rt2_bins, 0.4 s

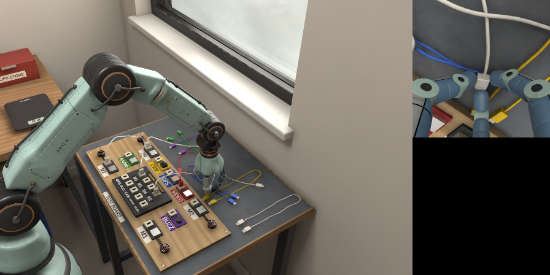R 476 -215 17, 1 0 -100, -12 -99 0, 16, tips 0 -14 147, 15 11 148, -14 8 147. Base. Camera -279 -744 934, 64 46 -61, 58 -81 0

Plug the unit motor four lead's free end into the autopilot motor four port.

0 128 128 138 128 128 128 238 128 128 128 129 129 127 131 126 127 128 128 128
